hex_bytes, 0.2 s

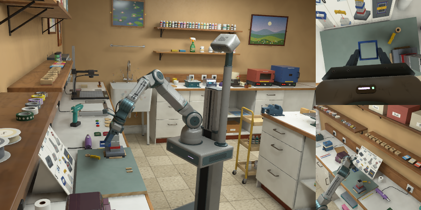R -252 566 1492, -46 88 -8, -18 0 98, 57. Camera 737, 1 23 97, 100 -4 0

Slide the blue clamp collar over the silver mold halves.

8159EC68B80C8097EE92A
